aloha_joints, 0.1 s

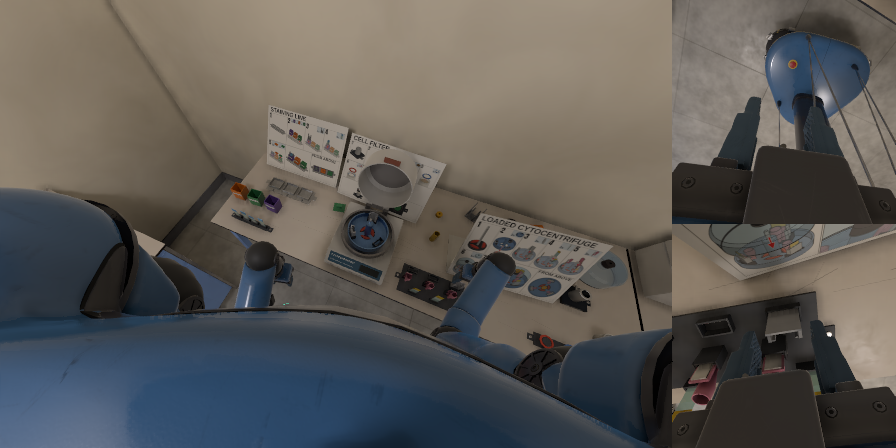R joints 34 5 82 0 -87 -22, 399 -427 78, 0 0 -100, -20 -98 0, 49. L joints 3 -31 139 0 -108 1, 236 223 221, 0 0 -100, 6 -100 0, 44. Torso joints 828. Base. Camera 93 13 954, 46 10 -88, 20 -98 0
[0.048, -0.547, 2.428, 0.001, -1.885, 0.012, 0.47, 0.588, 0.084, 1.439, 0.002, -1.524, -0.391, 0.53, 0.828, 0.000, 0.000, 0.000]

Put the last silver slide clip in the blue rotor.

[0.048, -0.547, 2.428, 0.001, -1.885, 0.012, 0.47, 0.587, 0.094, 1.367, 0.002, -1.461, -0.391, 0.53, 0.828, 0.000, 0.000, 0.000]
